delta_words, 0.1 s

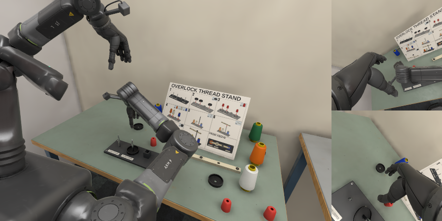R -154 471 764, 0 100 -1, 7 1 100, 73, tips 15 3 124, 24 91 125, 6 91 125, -10 40 66, -21 39 59. L -165 153 653, 0 100 0, -32 0 -95, 96, tips 15 12 123, 21 -106 124, 4 -106 125, -13 -107 122, -28 -104 102. Base. Camera 1333, 1 47 88, 100 -1 0

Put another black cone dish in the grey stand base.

R left 1 down 8 away 55 tipaway 1 open 1t501500500i500500500m500500500r500500499l500500500 L right 0 tipaway 0
